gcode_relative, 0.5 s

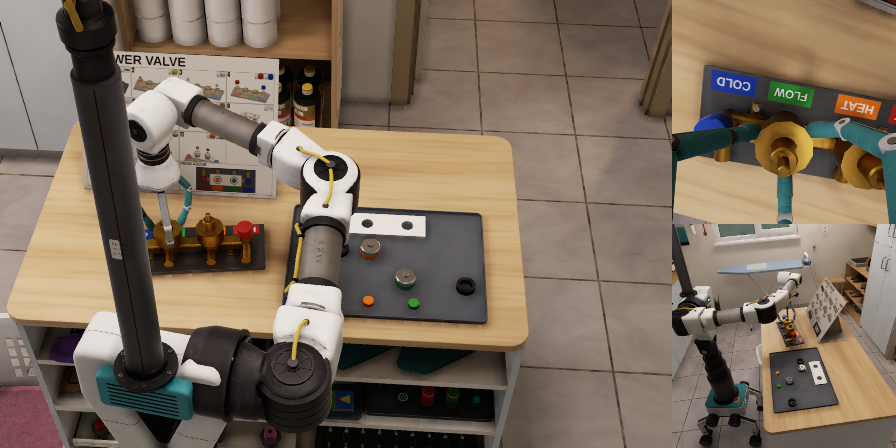R 505 179 71, 0 0 -100, -5 -100 0, 50, tips 0 -31 199, 27 15 199, -27 16 199. Base. Camera -690 -415 1495, 66 14 -74, 21 -98 1

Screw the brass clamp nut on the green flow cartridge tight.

G91 G1 X-0.2 Y0.2 Z-0.4 A-0.4 B-0.3 C-62.9 S35.1
M100 (index) -0.5 1.2 -1.1
M100 (middle) -0.4 -1.1 -0.4
